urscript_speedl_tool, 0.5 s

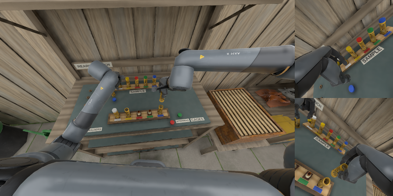R 85 420 351, 0 100 0, -10 0 99, 19, tips 17 27 123, 25 63 125, 6 64 125, -14 43 57. L -191 462 452, 0 100 0, 3 0 -100, 17, tips 17 -23 123, 26 -70 125, 6 -44 75, -13 -40 67. Base. Head 3 53. Camera 621, 0 80 60, 100 0 0

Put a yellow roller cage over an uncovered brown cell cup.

speedl(in_tool([0.136, -0.045, 0.052, 0.00, 0.00, -0.15]), a=5) # right
rq_move(243) # right
set_thumb([-0.001, -0.003, 0.001]) # right
set_index([0.000, 0.000, 0.000]) # right
set_middle([0.000, 0.000, 0.000]) # right
set_ring([0.000, 0.000, 0.000]) # right
speedl(in_tool([0.000, 0.000, 0.000, 0.00, 0.00, 0.00]), a=5) # left
rq_move(210) # left
set_thumb([0.000, 0.000, 0.000]) # left
set_index([0.000, 0.000, 0.000]) # left
set_middle([0.000, 0.000, 0.000]) # left
set_ring([0.000, 0.000, 0.000]) # left
set_base([0.000, 0.000, 0.000])
set_head([0.00, 0.00])
